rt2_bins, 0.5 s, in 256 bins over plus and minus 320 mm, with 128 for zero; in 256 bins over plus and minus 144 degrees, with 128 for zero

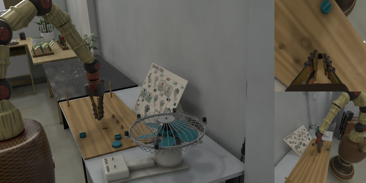R 474 266 791, 0 0 -100, -80 60 0, 13. Base. Camera 207 -1337 1476, 28 90 -33, 94 -32 -8

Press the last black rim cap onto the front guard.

0 134 112 157 128 128 125 255 128 128 128
